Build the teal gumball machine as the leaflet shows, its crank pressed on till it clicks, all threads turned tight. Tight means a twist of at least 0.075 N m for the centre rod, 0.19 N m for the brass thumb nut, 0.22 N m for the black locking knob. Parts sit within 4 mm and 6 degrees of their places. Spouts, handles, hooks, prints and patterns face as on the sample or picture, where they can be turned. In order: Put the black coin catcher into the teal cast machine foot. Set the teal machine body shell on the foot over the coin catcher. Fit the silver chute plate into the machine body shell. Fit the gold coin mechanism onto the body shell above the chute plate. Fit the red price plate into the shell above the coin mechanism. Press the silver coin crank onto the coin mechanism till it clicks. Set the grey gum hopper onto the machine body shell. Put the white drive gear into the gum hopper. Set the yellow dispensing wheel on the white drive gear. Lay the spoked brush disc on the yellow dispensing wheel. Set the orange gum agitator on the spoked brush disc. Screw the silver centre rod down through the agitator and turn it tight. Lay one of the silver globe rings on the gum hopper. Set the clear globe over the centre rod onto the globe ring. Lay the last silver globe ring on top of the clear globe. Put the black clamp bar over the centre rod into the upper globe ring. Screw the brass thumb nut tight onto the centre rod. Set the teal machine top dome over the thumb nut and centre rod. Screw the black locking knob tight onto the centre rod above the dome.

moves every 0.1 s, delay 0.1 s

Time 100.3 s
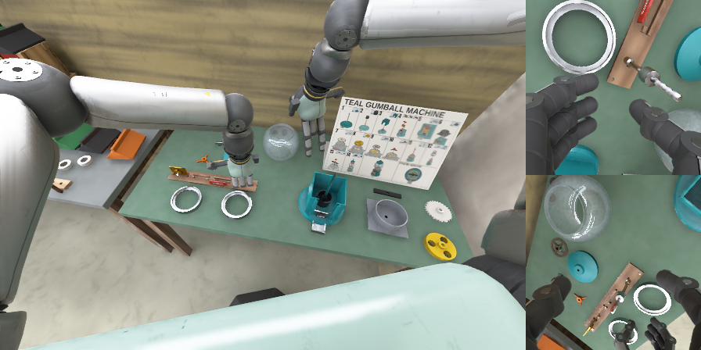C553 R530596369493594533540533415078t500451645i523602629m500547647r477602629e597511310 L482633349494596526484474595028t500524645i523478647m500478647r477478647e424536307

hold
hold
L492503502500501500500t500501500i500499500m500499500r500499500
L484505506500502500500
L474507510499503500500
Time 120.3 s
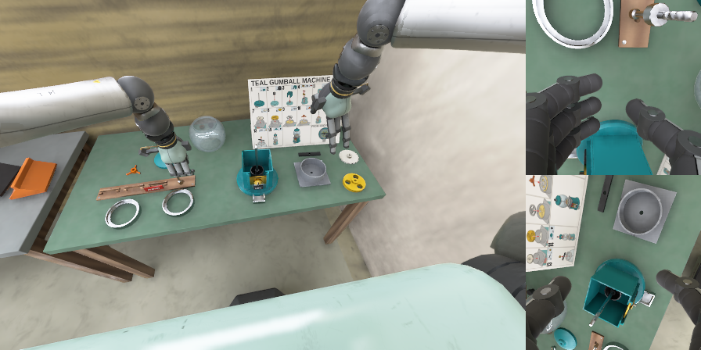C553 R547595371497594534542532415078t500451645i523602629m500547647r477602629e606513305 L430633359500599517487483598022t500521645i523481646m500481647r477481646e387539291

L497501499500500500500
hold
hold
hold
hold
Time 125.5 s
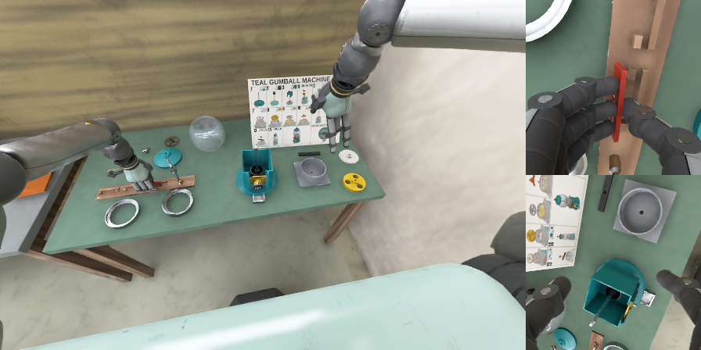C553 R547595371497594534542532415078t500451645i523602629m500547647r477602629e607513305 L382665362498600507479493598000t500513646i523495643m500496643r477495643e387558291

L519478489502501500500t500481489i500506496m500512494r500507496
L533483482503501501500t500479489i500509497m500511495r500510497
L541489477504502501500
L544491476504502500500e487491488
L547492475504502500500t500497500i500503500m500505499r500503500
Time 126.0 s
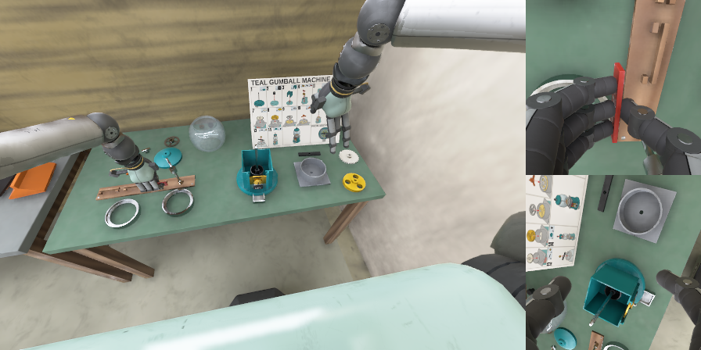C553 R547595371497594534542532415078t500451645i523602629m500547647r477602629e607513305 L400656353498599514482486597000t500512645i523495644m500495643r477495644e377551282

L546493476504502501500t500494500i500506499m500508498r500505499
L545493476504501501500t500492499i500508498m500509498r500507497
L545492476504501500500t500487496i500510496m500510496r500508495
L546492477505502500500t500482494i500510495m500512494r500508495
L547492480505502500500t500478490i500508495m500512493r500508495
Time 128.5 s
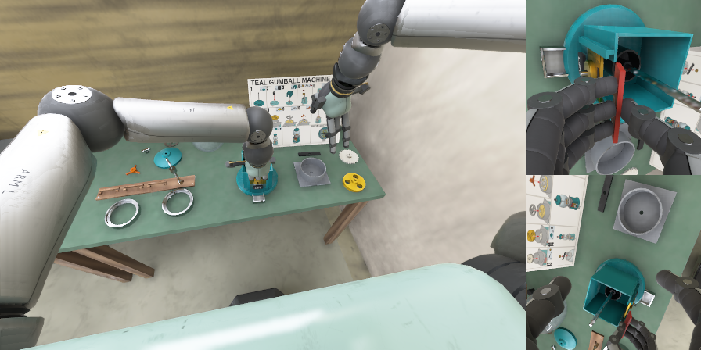C553 R547595371497594534542532415078t500451645i523602629m500547647r477602629e607513305 L495636358497589546495454589000t500513645i523495644m500496642r477496644e431546309

L499509503499500503500
L499510504498500504500
L499510503498501504500
L499507501
L499505499500500501500
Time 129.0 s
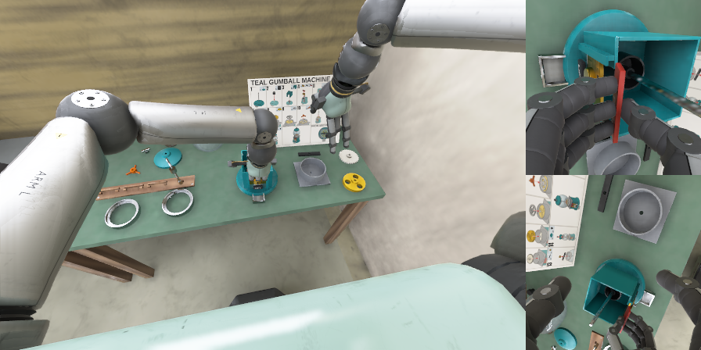C553 R547595371497594534542532415078t500451645i523602629m500547647r477602629e606513305 L495641360492590543498457590000t500513645i523495644m500496642r477496644e436548310

L499504498
L500504497
L501502498
L501501499498500500500
L502500500497500499500
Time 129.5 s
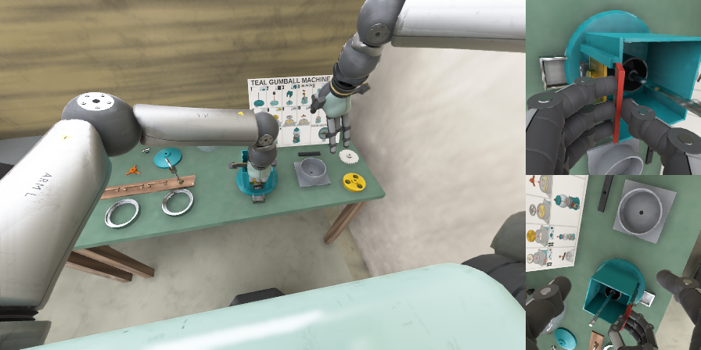C553 R547595371497594534542532415078t500451645i523602629m500547647r477602629e607513305 L495642360492590542498458591000t500513645i523495644m500496642r477496643e437549310

L502500500498500497500
L500501500498499496500
L499501500498499496500
L499501499496498496500
L499501498494497497500
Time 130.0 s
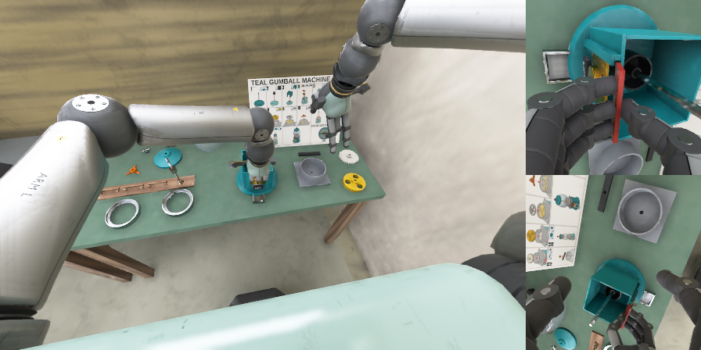C553 R547595371497594534542532415078t500451645i523602629m500547647r477602629e607513305 L495642360497593537493463593000t500513645i523495644m500496642r477496644e434550310

L499500500491499498500
L499501502488500498500t500494500i500503499m500506499r500503499
L498502503486500499500t500492500i500505498m500508499r500505498
L498503504487500499500t500488499i500507497r500507497
L499502503492501499500t500484496i500508496m500510497r500509496
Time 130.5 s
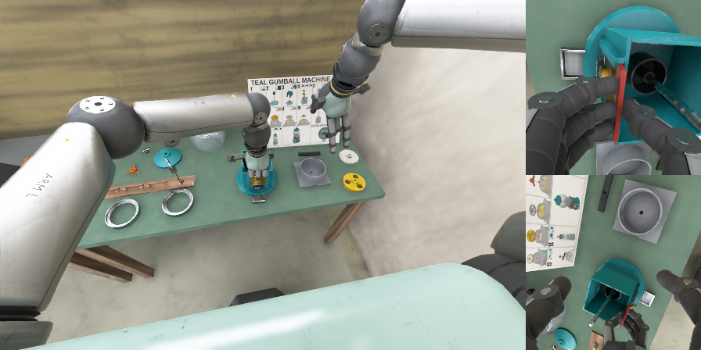C553 R547595371497594534542532415078t500451645i523602629m500547647r477602629e606513305 L495643361499599516492484598000t500514648i523496644m500497644r477496644e439551310

Lt500480492i500509495m500511494r500509495
Lt500479489m500512493r500510494
hold
L499501499t500495495i500501499m500503497r500501499
L499505499t500493494i500502499m500503497
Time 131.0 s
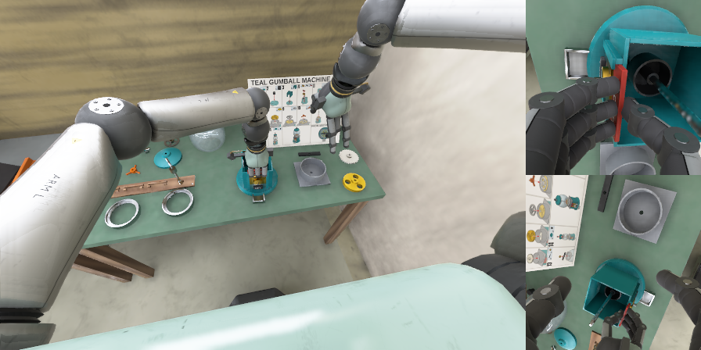C553 R547595371497594534542532415078t500451645i523602629m500547647r477602629e606513305 L495644362499599513492487599000t500514647i523497643m500497643r477497643e440551310

L499509499t500491493m500504496r500501500
L500507499t500486492i500503499m500506496r500502500
Lt500482491i500504499m500509495r500503500
Lt500479490i500506499m500511495r500505499
L499501499
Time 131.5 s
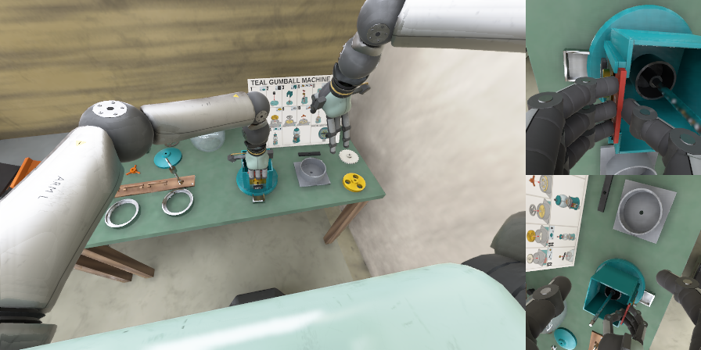C553 R547595371497594534542532415078t500451645i523602629m500547647r477602629e606513305 L495646362499599513492487599000t500513645i523496644m500496642r477496644e440552310

hold
Lt500495500i500502498m500504499r500502498
Lt500492500i500503497m500506498r500504497
L499501499t500488499i500504496m500509497r500505496
Lt500485498i500506496m500510497r500506496
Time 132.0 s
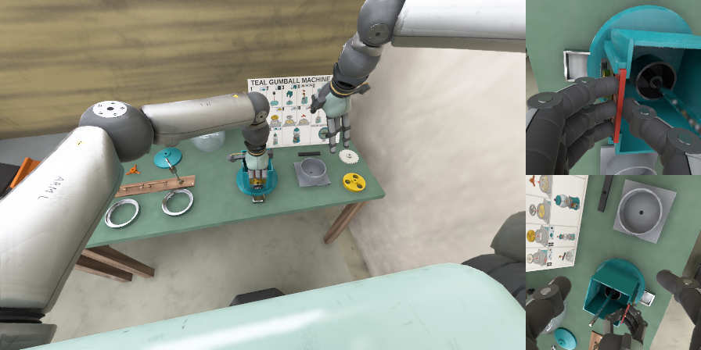C553 R547595371497594534542532415078t500451645i523602629m500547647r477602629e606513305 L495646362499599514492486599000t500514647i523496643m500496643r477496643e440552310

Lt500482494i500508496m500511496r500508496
Lt500479490i500509496m500512493r500509496
hold
L499501499
L499503499t500495495i500503500m500505496r500502500
L499504499t500496495i500504501m500507495r500503500
L499505499t500496495i500505501m500509495r500505500
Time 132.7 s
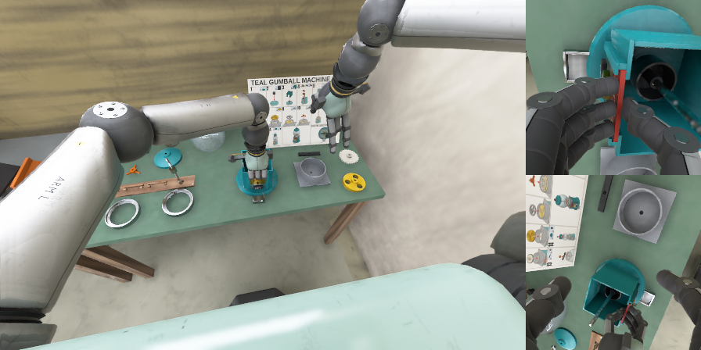C553 R547595371497594534542532415078t500451645i523602629m500547647r477602629e606513305 L495647362499599513492487599000t500514647i523496644m500496643r477496643e440553310

L499504500t500491493i500506499m500511493r500506499
L499500499t500486492i500507498m500512494
L499499500t500481491i500506496r500506498
hold
Li500499498m500501500r500499499
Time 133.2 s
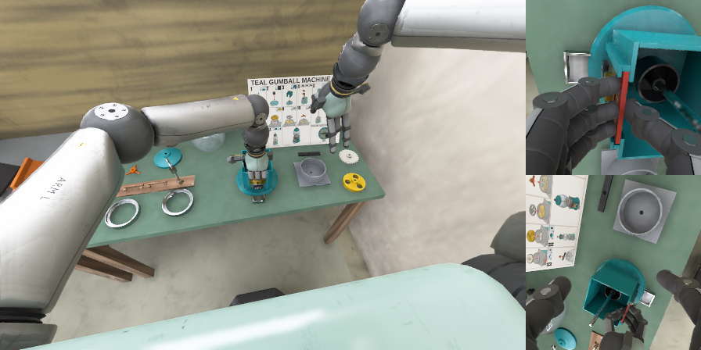C553 R547595371497594534542532415078t500451645i523602629m500547647r477602629e606513305 L495648361499599513492487599000t500515645i523498644m500498642r477498644e440553310

Li500499498r500499498
Li500499498m500503500r500498499
Lt500486493r500500498
Lt500495498i500502500m500503500r500501500
Lt500502501i500501501m500501499
Lr500501501
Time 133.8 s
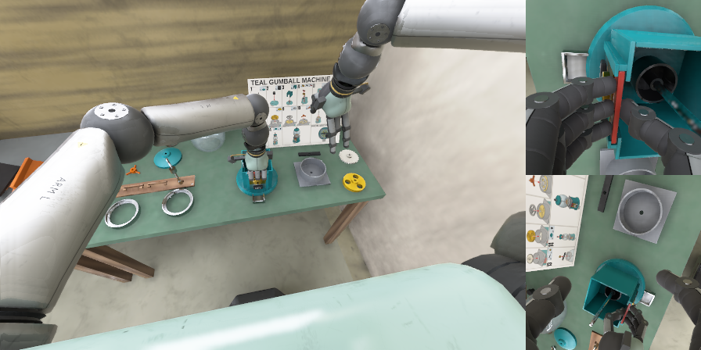C553 R547595371497594534542532415078t500451645i523602629m500547647r477602629e606513304 L495648362499599514492486599001t500513644i523494643m500495644r477493644e440553310

Lt500502500i500499500m500500499
Lr500499500
Lt500502499i500497500m500498500r500498500
Lt500506499i500492501m500493501r500492501
Lt500507500i500489502m500489502r500489502
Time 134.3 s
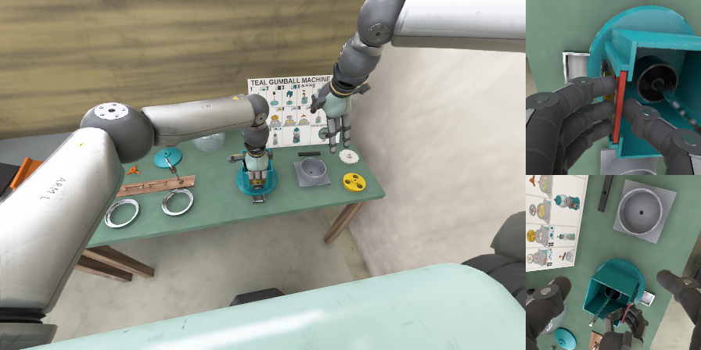C553 R547595371497594534542532415078t500451645i523602629m500547647r477602629e606513305 L495647362499599513492487599005t500516645i523493644m500494643r477493644e440553310

Lt500505500i500490502m500489503r500489502
Lm500492502
Li500496501r500496501
Lm500497501
L499498499r500498500
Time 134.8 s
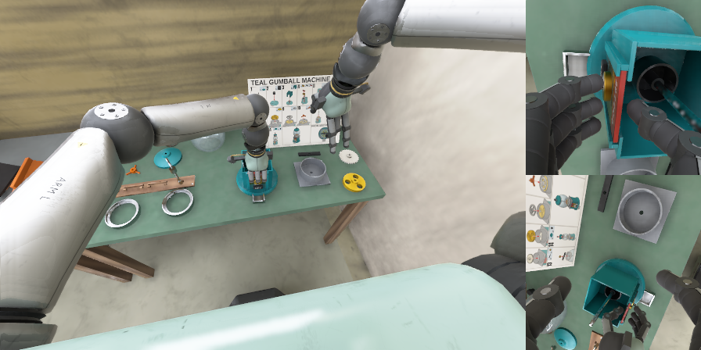C553 R547595371497594534542532415078t500451645i523602629m500547647r477602629e606513305 L495647362499599513492487599022t500522645i523482646m500482646r477481646e440553310

L499495499r500499500
L500490499
L500486499
Re499501501 L499478496e498481500
L500471492e495469499
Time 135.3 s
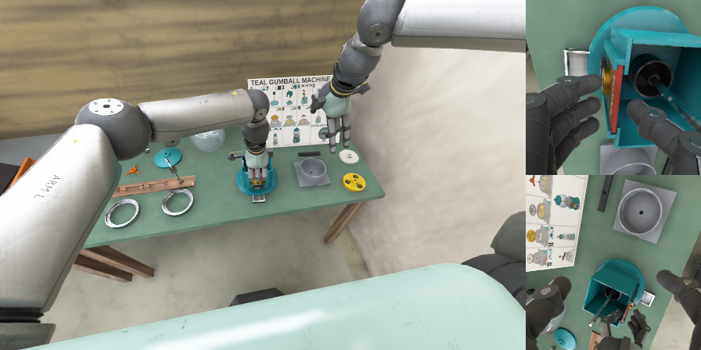C553 R547595371497594534542532415078t500451645i523602629m500547647r477602629e606513305 L495642361499599513492487599024t500522645i523481646m500480647r477480646e439548310

L501473484e494467498
L501481475e493471497
L500488476e493478497
L500493482e496487498
L500496489e500492499
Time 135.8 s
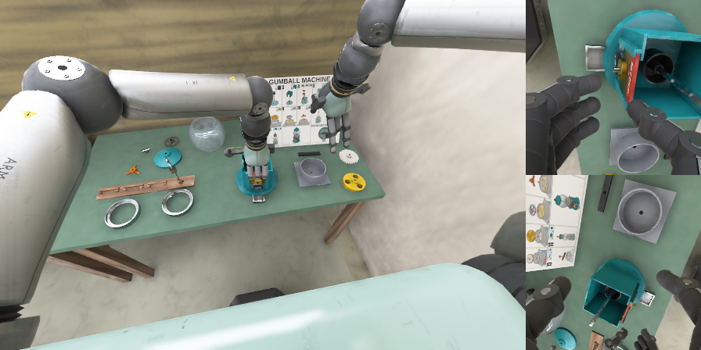C553 R547595371497594534542532415078t500451645i523602629m500547647r477602629e607513305 L495631352500599514492486599024t500522645i523481646m500480647r477480646e435534309

hold
L500501499500499500500
hold
hold
L499500499i500499500
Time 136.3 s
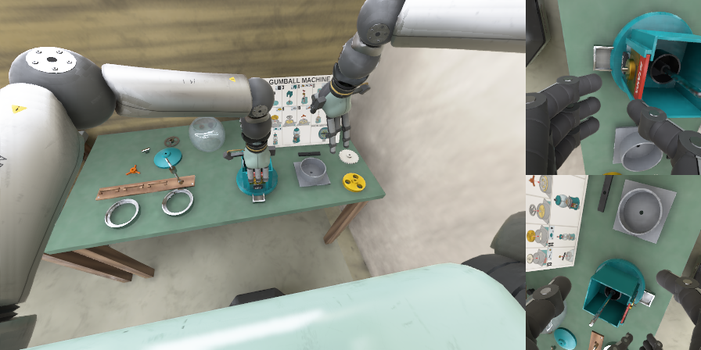C553 R547595371497594534542532415078t500451645i523602629m500547647r477602629e607513305 L495630350499599514491486599024t500522645i523481646m500480647r477480646e435533308

Lt500505502i500491503m500494501r500491503
Lt500520505i500470505m500478504r500473505
Lt500539504i500442498m500460503r500437495
Lt500547500i500434487m500454499r500431484
Lt500536497i500452484m500464496r500444479
Li500475487
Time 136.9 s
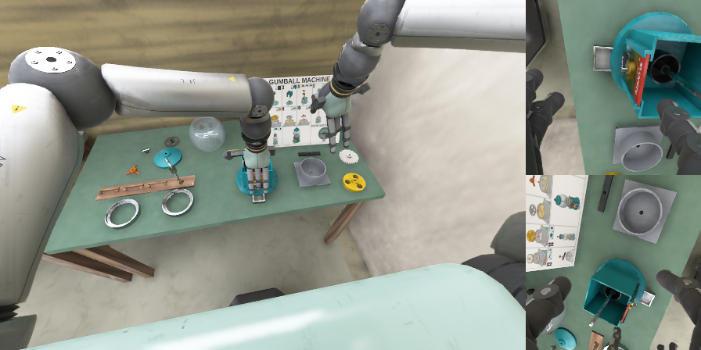C553 R547595371497594534542532415078t500451645i523602629m500547647r477602629e607513305 L495630350499599514491486599112t500564649i523414642m500434649r477410639e435533308

Lt500513496i500488492r500487490
Lt500507497i500489491
Lt500503498m500500499
L494500501500502501500t500497499m500504500
L487500503500504502500t500493500m500508500
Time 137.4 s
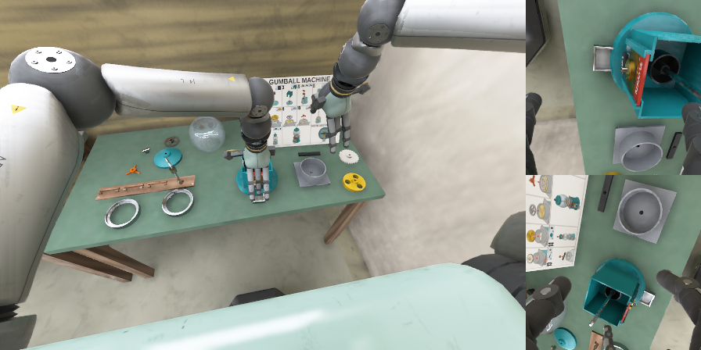C553 R547595371497594534542532415078t500451645i523602629m500547647r477602629e607513305 L495630351499599514493486599126t500573645i523399630m500428647r477398629e435533308

L478500505500506503500t500491500m500510500
L471501508499508504500t500490499m500511499
L465501510499509505500t500491499m500510499
L460501511499510506500t500493499m500510499
L462500510499510506500t500494500m500511500
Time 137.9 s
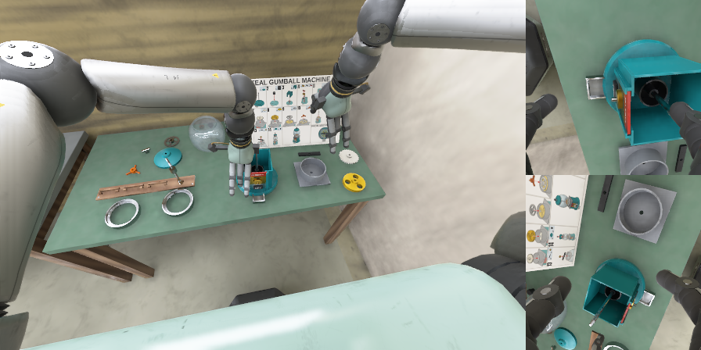C553 R547595371497594534542532415078t500451645i523602629m500547647r477602629e607513305 L478630356493599513509488599099t500560645i523398629m500444646r477398629e428531307

L466500509500509505500t500494500m500511500
L475500507500507504500t500493500m500512501
L483500504500505503500t500492500m500511501
L490500502500503502500t500491500m500505500
Lt500491500m500504500
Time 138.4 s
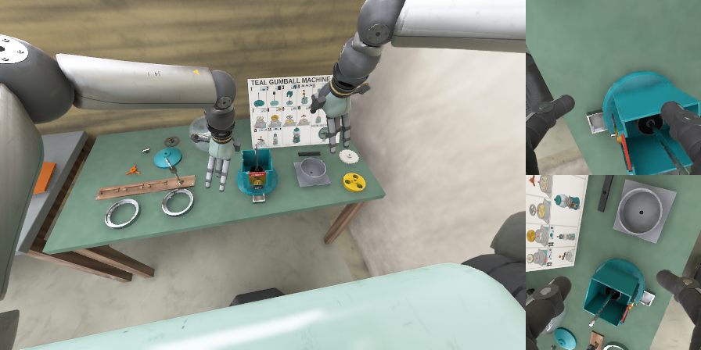C553 R547595371497594534542532415078t500451645i523602629m500547647r477602629e607513305 L466630360488598513522489597075t500552645i523398629m500459647r477398629e424529306

Lt500491500
Lt500495500m500501500
Lt500498500i500501501m500510499r500501501
Lt500503500i500499500m500501500r500499500
Lt500499500
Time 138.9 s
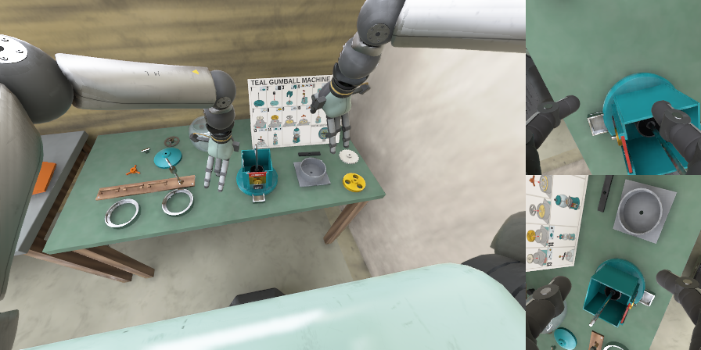C553 R547595371497594534542532415078t500451645i523602629m500547647r477602629e607513305 L466630360488598513522489597063t500545645i523398629m500465646r477397629e424529306

Lt500496499
Lt500496500
Lt500496500
Lm500499500
hold
B502501500
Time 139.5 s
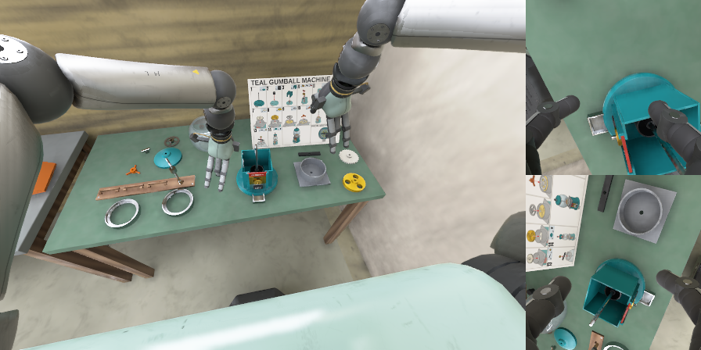C553 R547595371497594534542532415078t500451645i523602629m500547647r477602629e607513305 L466630360488598514522489597063t500542645i523399630m500461647r477398630e424529306

B509503500
L500501499 B519507500
L499502501 B530512500
B538515500
B544517501
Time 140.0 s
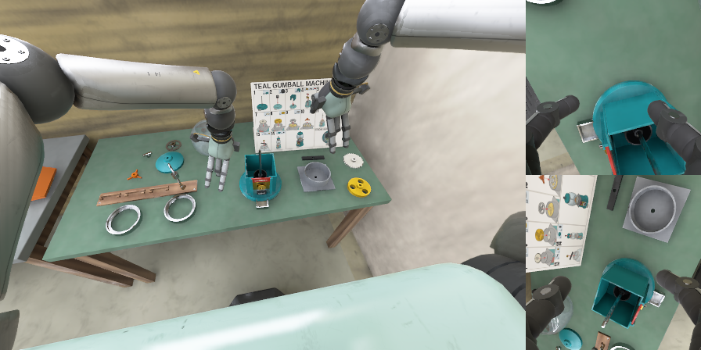C553 R547595371497594534542532415078t500451645i523602629m500547647r477602629e606513305 L466630360487598514522489597063t500541645i523399630m500461647r477398630e424529306

B545518501
B544517500
B538514500
B531512500
B522509500
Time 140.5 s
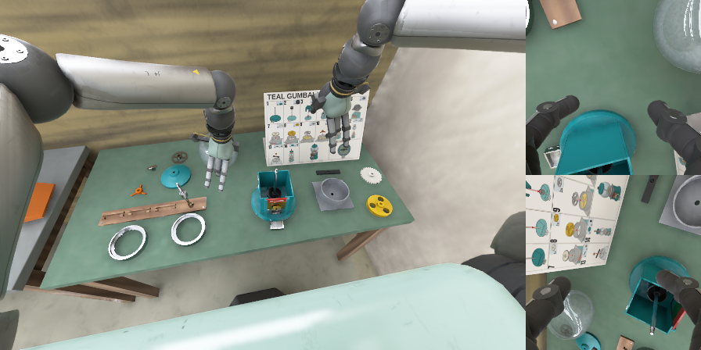C553 R547595371497594534542532415078t500451645i523602629m500547647r477602629e607513304 L466630359488598513522490597063t500541645i523399630m500461647r477398630e424529305

B510504500
hold
hold
hold
hold
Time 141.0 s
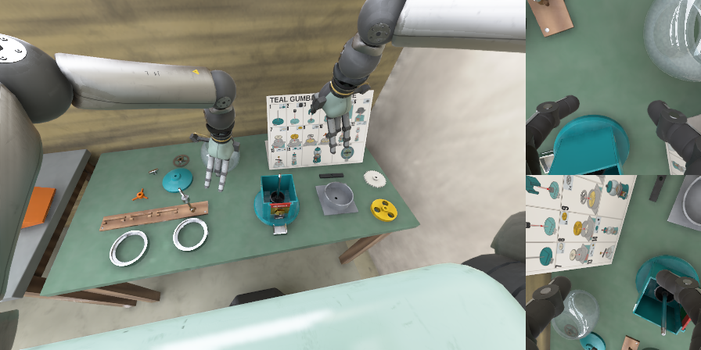C552 R547594371497594534542532415078t500451645i523602629m500547647r477602629e606513305 L466630360487598514522489597063t500541645i523399630m500461647r477398630e424529306

hold
hold
hold
hold
hold
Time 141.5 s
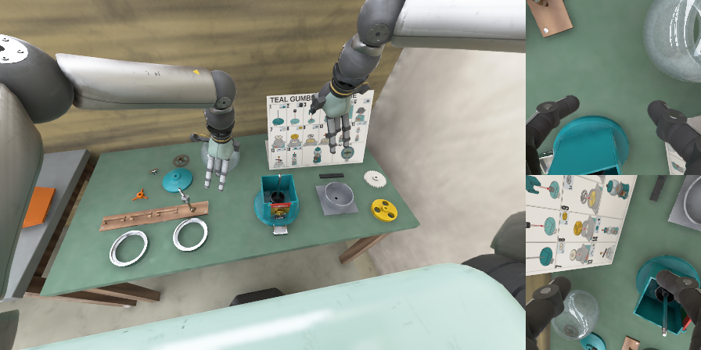C553 R547595371497594534542532415078t500451645i523602629m500547647r477602629e607513305 L466630360488598514522489597063t500541645i523399630m500461647r477398630e424529306

L493500504500502501500
L485500510501504502500
L476499517501506503500
L469499523501507504500
L465499526501509505500
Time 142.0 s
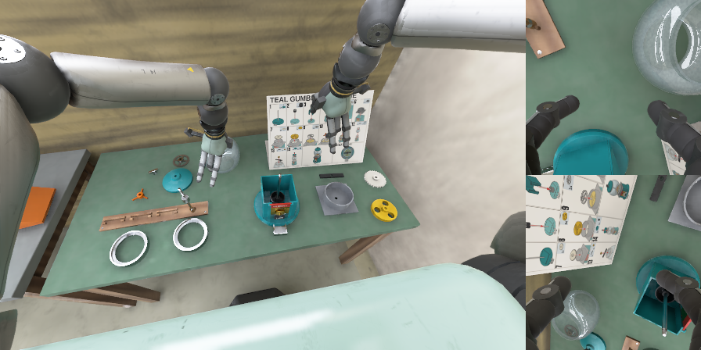C553 R547595371497594534542532415078t500451645i523602629m500547647r477602629e607513305 L456629367484598516530490595063t500541645i523399630m500461647r477398630e423528306

L461499528502510505500
L460499529502510505500
L460499529502510506500
L462500528502510506500e499510502
L461501527502511506500e494517502
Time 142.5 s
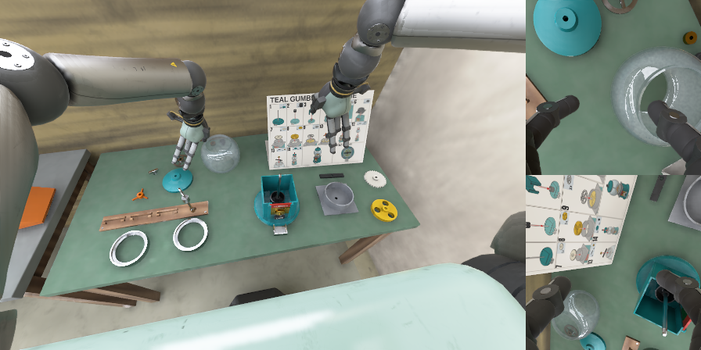C553 R547595371497594534542532415078t500451645i523602629m500547647r477602629e607513305 L435629384478595522549492587063t500541645i523399630m500461647r477398630e422531306

L457506523502511506500e489518500
L456511519503511506500e485517498
L456516513504512506500e478517496
L457521508504512506500e474519494
L459525502504511505500e469523491
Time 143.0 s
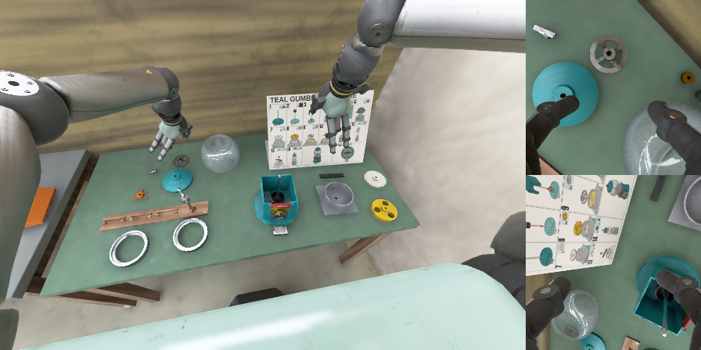C553 R547595371497594534542532415078t500451645i523602629m500547647r477602629e607513305 L411636393473591531568495574063t500541645i523399630m500461647r477398630e413541305

L460530497504511505500e465525487
L462532493504511505500e464523483
L464533490504511504500e468519483
L464532489504510504500e472517483
L465533488504510504500e473521481
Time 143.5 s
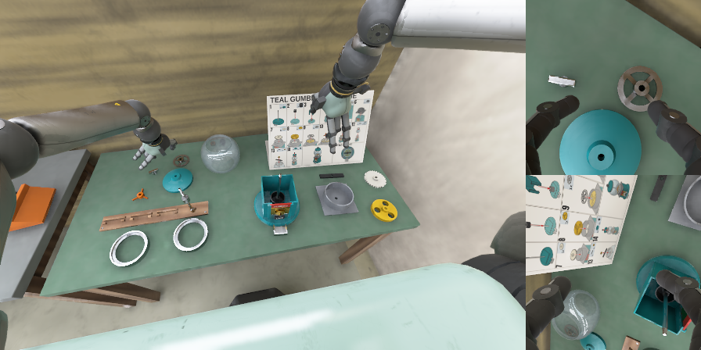C553 R547595371497594534542532415078t500451645i523602629m500547647r477602629e607513305 L389653390472586543581497558063t500541645i523399630m500461647r477398630e395552296

L468531490504509504500e478523483
L471527491504508504500
L479520493503506503500
L485513495502504501500e492513492
L493507497501502500500e495510494
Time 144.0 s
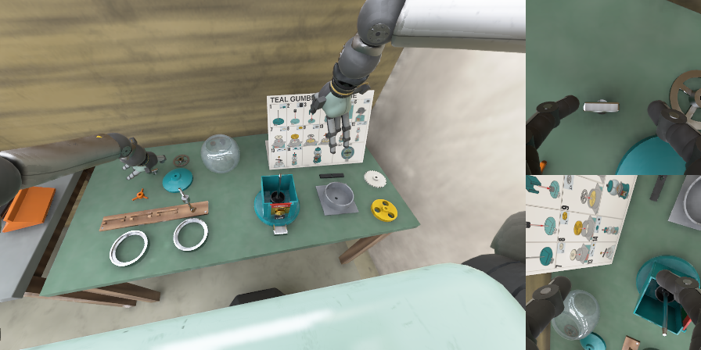C553 R547595371497594534542532415078t500451645i523602629m500547647r477602629e607513305 L376665386474582551589500546063t500541645i523399630m500461647r477398630e386561289

Le498504497
hold
hold
hold
L499502498500498501500
L498505497500496501500
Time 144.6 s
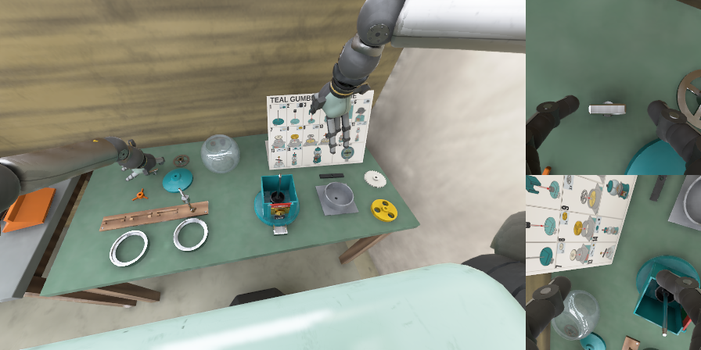C553 R547595371497594534542532415078t500451645i523602629m500547647r477602629e607513305 L374667386473582551588500547063t500541645i523399630m500461647r477398630e386563289

L499511498500496500500
L499516498500496500500
L499517498
L500513499
L500507499
